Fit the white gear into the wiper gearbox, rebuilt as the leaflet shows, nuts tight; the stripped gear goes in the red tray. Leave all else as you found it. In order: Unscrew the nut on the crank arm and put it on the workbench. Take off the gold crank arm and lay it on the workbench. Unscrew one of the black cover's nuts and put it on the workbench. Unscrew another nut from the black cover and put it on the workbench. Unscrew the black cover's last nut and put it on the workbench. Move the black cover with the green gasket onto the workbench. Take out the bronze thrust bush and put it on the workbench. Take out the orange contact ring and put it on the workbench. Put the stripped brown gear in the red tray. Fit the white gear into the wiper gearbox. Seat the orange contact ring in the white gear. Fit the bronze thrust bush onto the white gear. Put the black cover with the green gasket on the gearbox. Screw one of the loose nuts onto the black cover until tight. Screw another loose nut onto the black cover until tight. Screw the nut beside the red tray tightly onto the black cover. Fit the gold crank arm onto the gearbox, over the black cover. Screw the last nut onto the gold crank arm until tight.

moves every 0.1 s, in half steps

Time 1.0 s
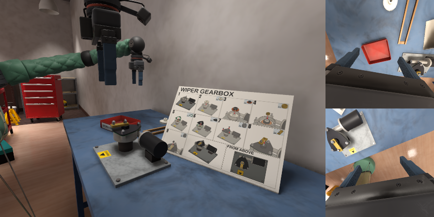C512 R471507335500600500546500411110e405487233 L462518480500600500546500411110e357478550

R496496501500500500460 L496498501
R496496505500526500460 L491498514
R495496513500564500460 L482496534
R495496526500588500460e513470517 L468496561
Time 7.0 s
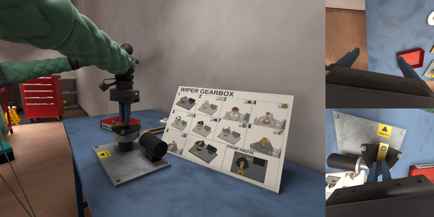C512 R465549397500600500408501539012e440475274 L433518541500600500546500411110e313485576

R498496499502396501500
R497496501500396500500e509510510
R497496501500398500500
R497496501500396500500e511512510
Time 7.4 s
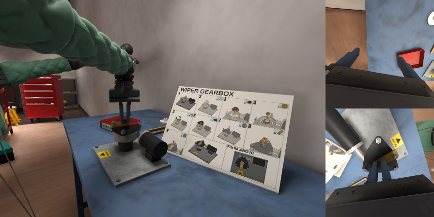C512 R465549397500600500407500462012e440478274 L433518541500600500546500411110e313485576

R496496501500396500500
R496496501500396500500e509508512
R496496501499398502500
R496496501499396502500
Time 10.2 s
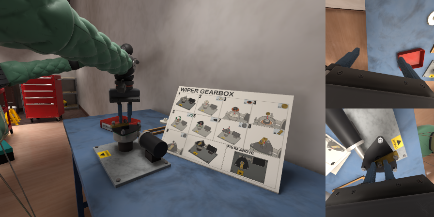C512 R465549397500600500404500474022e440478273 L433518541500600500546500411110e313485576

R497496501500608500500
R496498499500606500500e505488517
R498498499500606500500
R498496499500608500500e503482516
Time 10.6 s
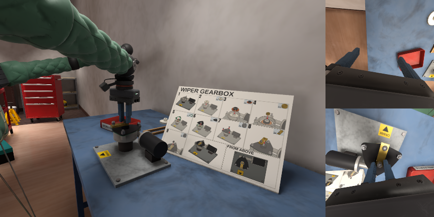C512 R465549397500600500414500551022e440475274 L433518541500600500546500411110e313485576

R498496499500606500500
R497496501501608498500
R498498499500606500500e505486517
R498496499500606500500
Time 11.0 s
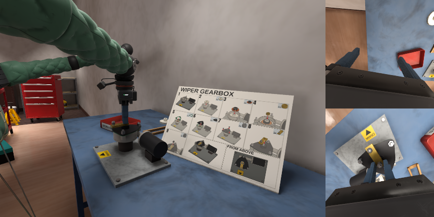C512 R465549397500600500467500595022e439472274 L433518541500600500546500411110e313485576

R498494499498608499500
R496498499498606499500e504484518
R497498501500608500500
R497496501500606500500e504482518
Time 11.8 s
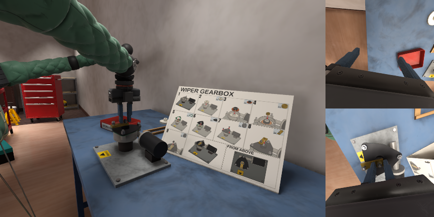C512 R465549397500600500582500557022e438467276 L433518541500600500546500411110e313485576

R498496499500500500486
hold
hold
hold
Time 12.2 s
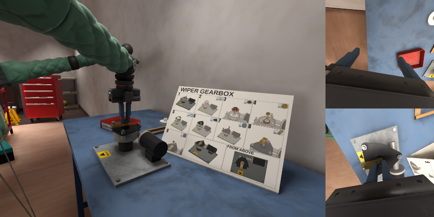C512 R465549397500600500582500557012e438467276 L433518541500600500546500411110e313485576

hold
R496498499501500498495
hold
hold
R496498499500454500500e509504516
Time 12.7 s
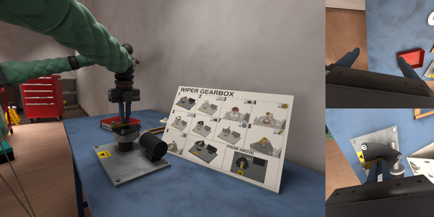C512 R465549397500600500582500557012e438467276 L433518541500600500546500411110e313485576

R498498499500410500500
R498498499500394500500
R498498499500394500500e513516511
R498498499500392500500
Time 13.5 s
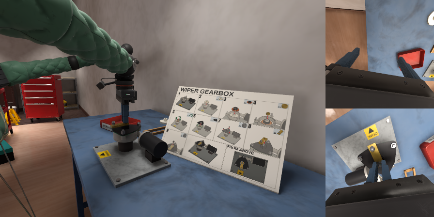C512 R465549397500600500454500589012e439473274 L433518541500600500546500411110e313485576

R498498499500394500500e511514510
R498498499500392500500
R498498499500394500500e509512510
R498498499500394500500
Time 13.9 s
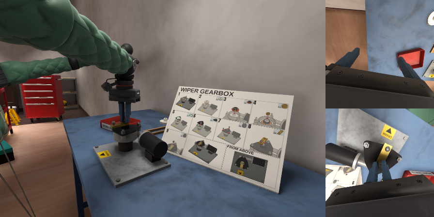C512 R465549397500600500404500529012e440476274 L433518541500600500546500411110e313485576

R496498501500392500500e509512510
R496498501500394500500
R496498501500392500500e510512508
R496498499500392500500
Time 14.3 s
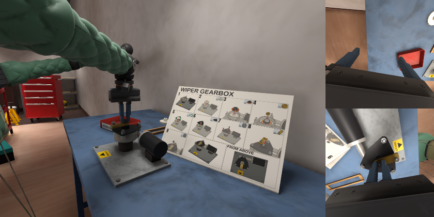C512 R465549397500600500419500442012e440479273 L433518541500600500546500411110e313485576

R496498499500394500500e509512510
R496498499500392500500
R496498501500396500500e511514512
R496498501499394502500
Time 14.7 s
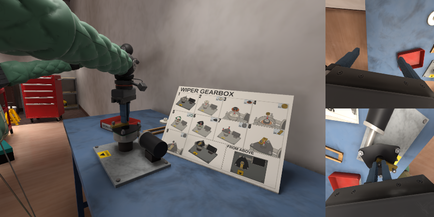C512 R465549397501600500485500401012e441481273 L433518541500600500546500411110e313485576

R496498501499392502500e510506514
R496498499500392500500
R496498499500392500500
R496498499500394500500e509510512
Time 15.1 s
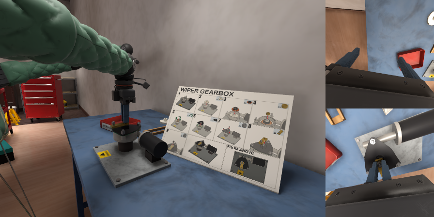C512 R465549397500600500553500415012e441484272 L433518541500600500546500411110e313485576

R496498499500400500510
R496498499500438500500
hold
hold
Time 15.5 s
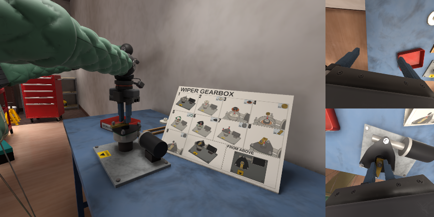C512 R465549397500600500591500458022e441485272 L433518541500600500546500411110e313485576

R497496501498508499500
R497496501500544500500
R497496501500584500500e505488515
R498496499500602500500
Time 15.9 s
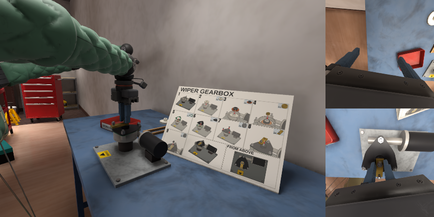C512 R465549397500600500572500431022e441484273 L433518541500600500546500411110e313485576

R498496499500606500500
R498498499500608500500e505492510
R498498499500606500500
R498496499500608500500e504488512
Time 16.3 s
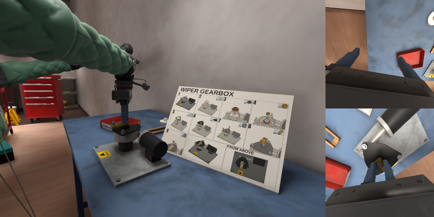C512 R465549397500600500501500400022e441482273 L433518541500600500546500411110e313485576

R498498499500608500500
R497496501500606500500e505488515
R497498501500606500500
R498496499501606498500e504488514
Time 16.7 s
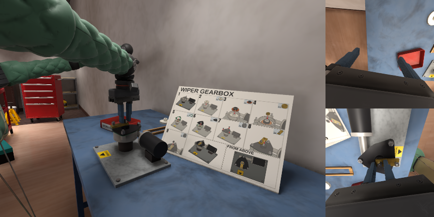C512 R465549397500600500435500424022e441479273 L433518541500600500546500411110e313485576

R496498499500606500500
R496496499500606500500e505488517
R497496501500608500500
R497496501500606500500e505488515
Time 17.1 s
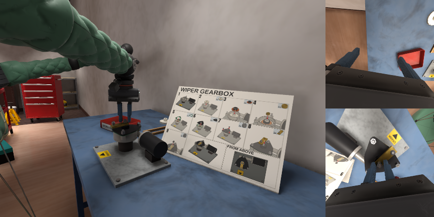C512 R465549397500600500400500503022e440476274 L433518541500600500546500411110e313485576

R498498499500608500500
R498496499498606499500e504486512
R498496499498606499500
R498496499501604498500e503486516
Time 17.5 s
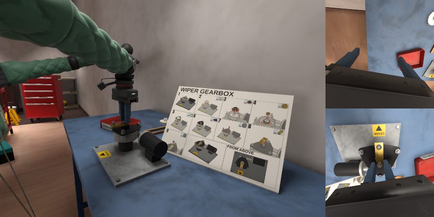C512 R465549397500600500426500567022e439474274 L433518541500600500546500411110e313485576

R498498499501608498500
R498496499500606500500e505486517
R497496501500608500500
R497498501500608500500e504482518
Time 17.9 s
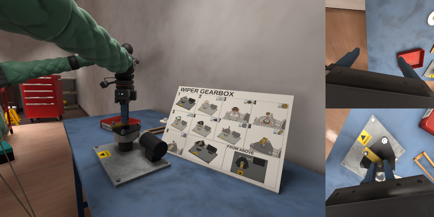C512 R465549397500600500497500600022e439471275 L433518541500600500546500411110e313485576

R496498499500608500500
R498496499500608500500e502480518
R498496499500598500500
R498496499500560500500
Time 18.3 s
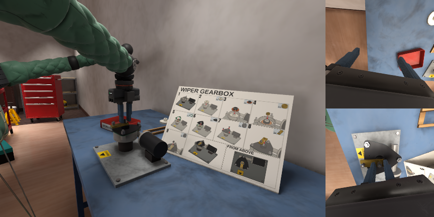C512 R465549397500600500576500565022e438467276 L433518541500600500546500411110e313485576

R496498499500522500500
hold
R498496499500498500486
hold
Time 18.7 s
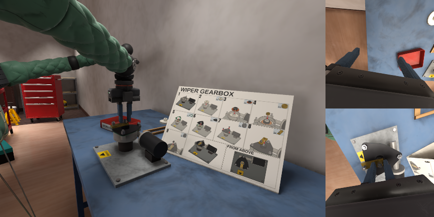C512 R465549397500600500582500557022e437467276 L433518541500600500546500411110e313485576

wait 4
R498498499500500500495
hold
hold
R498498499500456500500
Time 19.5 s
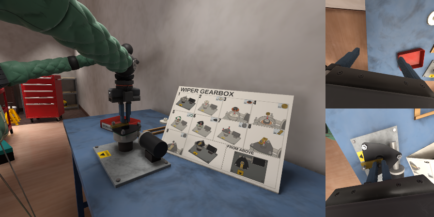C512 R465549397500600500582500558012e438467276 L433518541500600500546500411110e313485576

R498498499500412500500e511512510
R498498499500396500500
R498498499500394500500
R498498499500394500500e512516508
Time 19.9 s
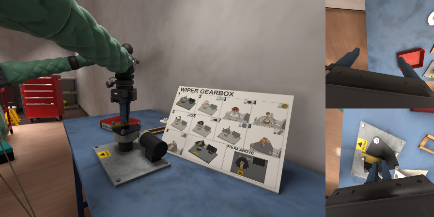C512 R465549397500600500522500598012e439470275 L433518541500600500546500411110e313485576

R498498499501394498500
R498498499501394498500e509512510
R498498499500394500500
R498498499500392500500
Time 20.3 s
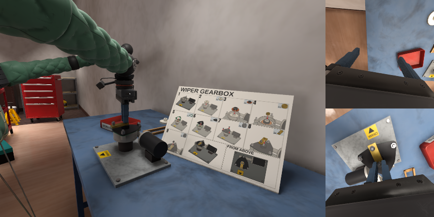C512 R465549397500600500445500583012e439473274 L433518541500600500546500411110e313485576

R498498499500394500500e511514510
R498498499500394500500
R497498501500394500500e510512508
R497498501500392500500
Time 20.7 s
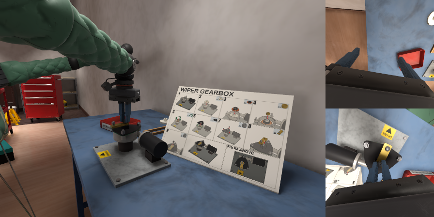C512 R465549397500600500404500529012e440476274 L433518541500600500546500411110e313485576

R497498501500392500500e509512510
R498498499500392500500
R496498499500394500500e509512510
R496498501500394500500
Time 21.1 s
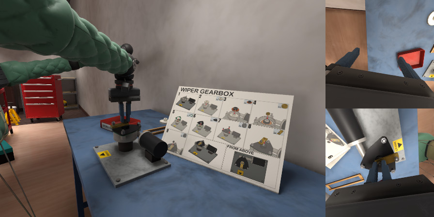C512 R465549397500600500413500450012e440479273 L433518541500600500546500411110e313485576

R496498501500394500500e511512512
R496498501499392502500
R496498501499392502500e509510510
R496498501500394500500
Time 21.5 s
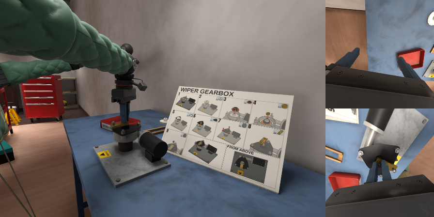C512 R465549397500600500485500401012e441481273 L433518541500600500546500411110e313485576

R496498499500394500500e509512512
R496498499499392502500
R496498499500392500500e510512514
R496498499500392500500
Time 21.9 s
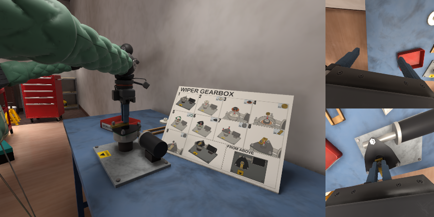C512 R465549397500600500561500421012e441483273 L433518541500600500546500411110e313485576

R496498499500400500510e509508512
R496498499500438500500
hold
hold
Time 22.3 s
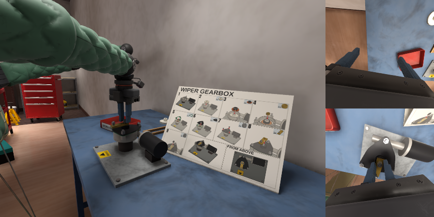C512 R465549397500600500591500458022e441485272 L433518541500600500546500411110e313485576

R497496501500508500500
R497496501500546500500
R498496499500588500500e505490515
R498496499500606500500
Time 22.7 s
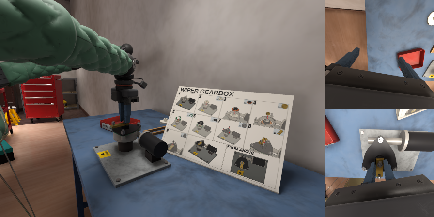C512 R465549397500600500578500438022e441484272 L433518541500600500546500411110e313485576

R498496499500610500500
R498498499500614500500e505490515
R498498499500612500500
R497496501500612500500e505488515
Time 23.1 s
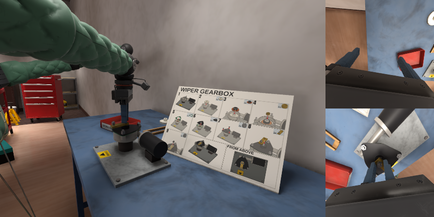C512 R465549397500600500495500400022e441481273 L433518541500600500546500411110e313485576

R497496501500608500500
R498496499500610500500e505490515
R498498499500612500500
R497496501500610500500e504486512
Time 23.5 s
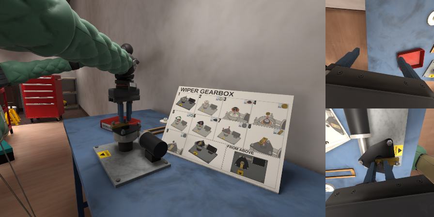C512 R465549397500600500423500436022e441479273 L433518541500600500546500411110e313485576

R496498501500610500500
R496496499500610500500e504488514
R498496499501614498500
R498496499501610498500e504486514
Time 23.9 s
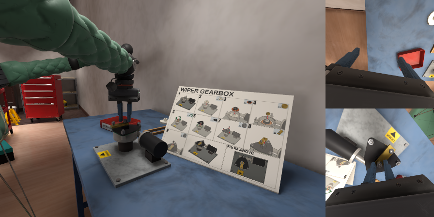C512 R465548397500600500401500515022e440476274 L433518541500600500546500411110e313485576

R498498499500610500500
R498496499500612500500e505486517
R498498499500612500500
R498496499500610500500e504484518
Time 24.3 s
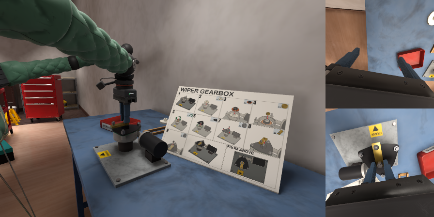C512 R465549397500600500445500584022e439473274 L433518541500600500546500411110e313485576

R498496499500602500500
R497496501500566500500
hold
hold
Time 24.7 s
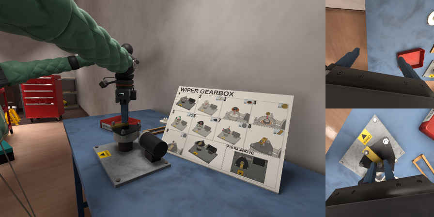C512 R465549397500600500491500600022e439472275 L433518541500600500546500411110e313485576

R498498499500500500486
hold
hold
hold
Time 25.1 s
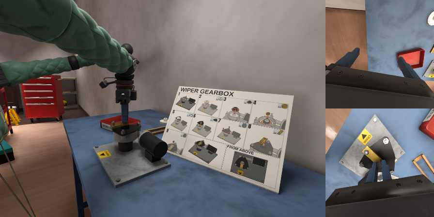C512 R465549397500600500491500600012e439472274 L433518541500600500546500411110e313485576

hold
R496496499500500500495
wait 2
R496496501500454500500e509502516
R496496501500408500500
R496496499500390500500e511514510
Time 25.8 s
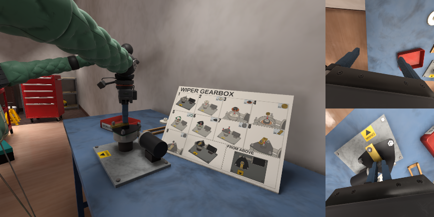C512 R465549397500600500459500591012e439473274 L433518541500600500546500411110e313485576

R496496499500390500500
R496496499500390500500e511514510
R496496499500388500500
R496496499500390500500e511514512
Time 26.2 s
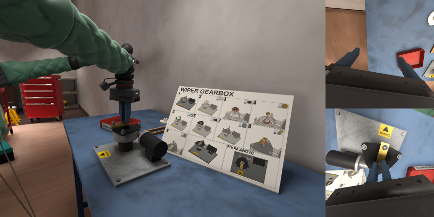C512 R465549397500600500406500533012e440476274 L433518541500600500546500411110e313485576

R496496499500390500500
R496496499500392500500e509514510
R496496499500388500500
R498496499500388500500e511512512
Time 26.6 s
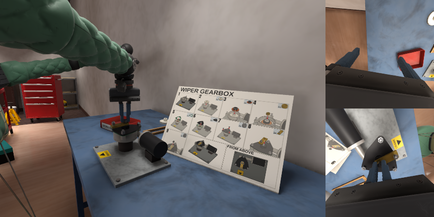C512 R465549397500600500412500453012e440479273 L433518541500600500546500411110e313485576

R498496499500390500500
R498496499500392500500e511512512
R498496499500390500500
R498496499500390500500e509510512
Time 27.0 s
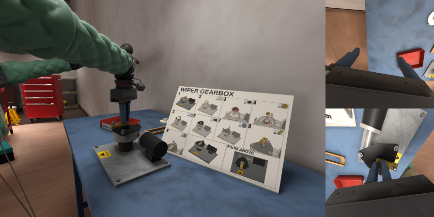C512 R465549397500600500465500406012e441481273 L433518541500600500546500411110e313485576

R498496499500390500500
R498496499500390500500e509508512
R498496499500394500500
R498496499500392500500
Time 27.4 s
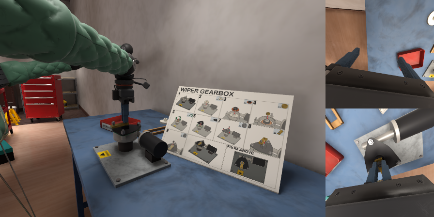C512 R465548397500600500545500411012e441483273 L433518541500600500546500411110e313485576

R498496499500400500500e509510512
R498496499500438500500
hold
R496498501500496500500
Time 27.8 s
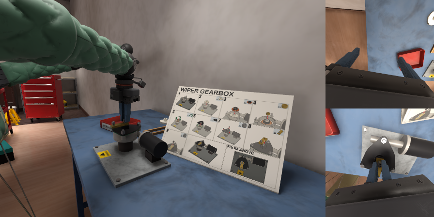C512 R465548397500600500587500450012e441484272 L433518541500600500546500411110e313485576

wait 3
R498496499
hold
hold
R497496501
hold
hold
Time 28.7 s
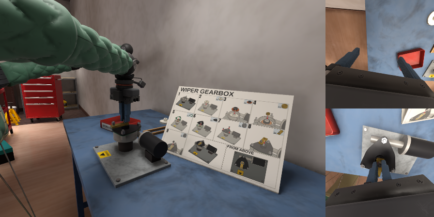C512 R465548397500600500587500451012e441484273 L433518541500600500546500411110e313485576

R496478499
R496460501500506500500
R486454510500534500500
R472462520498564499500e510472527
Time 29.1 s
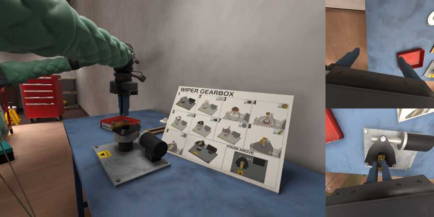C512 R463541398500600500577500436012e441482273 L433518541500600500546500411110e313485576

R456482535498578499500e515466541
R440506549500582500500e522474552
R429534556500582500500e528486559
R427554557500582500500e532492566
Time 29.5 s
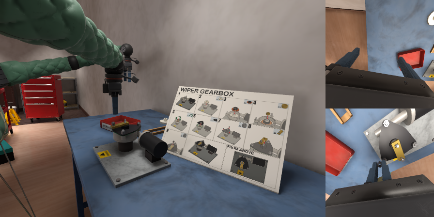C512 R450545409500600499527499404012e444476282 L433518541500600500546500411110e313485576

R428564555502580501500e532496573
R428570555502584501500e533500580
R437572546500582500500e532506577
R449572537501580498500e529512568
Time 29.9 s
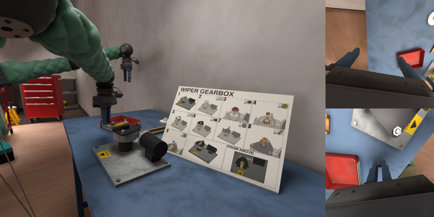C512 R438559419500600499473499404012e451475297 L433518541500600500546500411110e313485576

R469570521503574499500e523522550
R485570507502562501500e519532536
R496560501502536501500e515532524
R498548499
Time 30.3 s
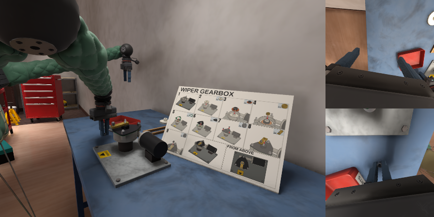C512 R434574422500600500435500424012e454479304 L433518541500600500546500411110e313485576

R499530497500502500500
R499516497
R498506499
R498502499501500498512
